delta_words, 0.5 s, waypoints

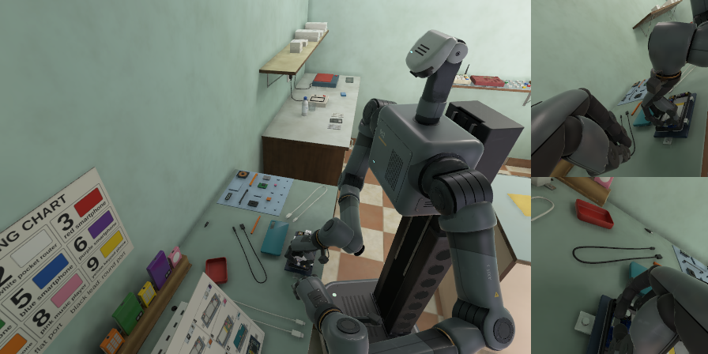R 95 840 605, -4 100 -6, -86 0 51, 0, tips 17 34 108, 25 56 108, 6 45 63, -14 43 56. L 99 706 410, -10 90 42, 39 43 -82, 0, tips 16 -41 123, 24 -52 125, 6 -51 124, -13 -52 121. Base. Camera 1687, -2 60 80, 100 3 0

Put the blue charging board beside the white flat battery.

R right 3 down 3 away 1 tipaway 0 close 1t501506497i500496497m500500500r500500500 L right 0 open 1t500497500i500503499m500501500r500500500 B500500500
